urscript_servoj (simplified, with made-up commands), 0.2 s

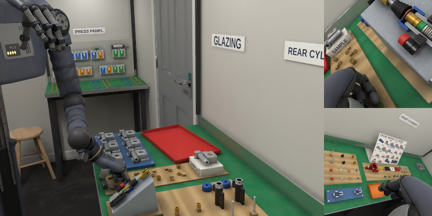R joints 98 59 -66 126 78 -97 63, 461 -217 511, 0 0 -100, 100 0 0, 96, tips 15 -12 123, 21 106 124, 4 106 125, -13 107 122, -28 104 102. L joints 10 1 -49 81 -30 -82 86, 450 40 -4, 2 1 -100, -83 -56 -3, 2, tips 18 -33 106, 19 -57 107, 7 -44 70, -10 -40 63, -21 -39 57. Torso joints 874. Base. Camera 1046 -774 566, -43 86 -27, 90 44 -3
right: servoj([1.7161, 1.0296, -1.1549, 2.2003, 1.3551, -1.6999, 1.1048])
right: rq_move(0)
right: set_thumb([0.015, -0.012, 0.123])
right: set_index([0.021, 0.106, 0.124])
right: set_middle([0.004, 0.106, 0.125])
right: set_ring([-0.013, 0.107, 0.122])
right: set_little([-0.028, 0.104, 0.102])
left: servoj([0.1774, 0.0215, -0.8500, 1.4123, -0.5226, -1.4390, 1.4968])
left: rq_move(249)
left: set_thumb([0.018, -0.033, 0.106])
left: set_index([0.019, -0.057, 0.107])
left: set_middle([0.007, -0.044, 0.070])
left: set_ring([-0.010, -0.040, 0.063])
left: set_little([-0.021, -0.039, 0.057])
set_torso([0.874])
set_base([0.000, 0.000, 0.0000])

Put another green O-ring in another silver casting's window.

left: servoj([0.1768, 0.0225, -0.8477, 1.4316, -0.5213, -1.4539, 1.4859])
left: rq_move(252)
left: set_thumb([0.017, -0.034, 0.105])
left: set_index([0.019, -0.055, 0.107])
left: set_ring([-0.010, -0.041, 0.063])
left: set_little([-0.021, -0.040, 0.056])
set_base([0.000, 0.000, -0.0001])
